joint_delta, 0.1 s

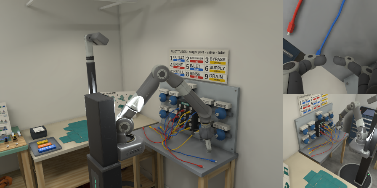R joints 27 32 -1 107 -7 40 -88, 555 -263 68, 12 -4 -99, 69 73 5, 15, tips 0 -20 158, 30 124 157, 0 18 160, -30 124 158. Torso joints 721. Base. Camera -611 -1155 810, 56 80 -23, 81 -58 -4

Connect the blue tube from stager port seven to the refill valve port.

R514542492485514501519501t500500500i500500500m500500500r500502499 B500500500
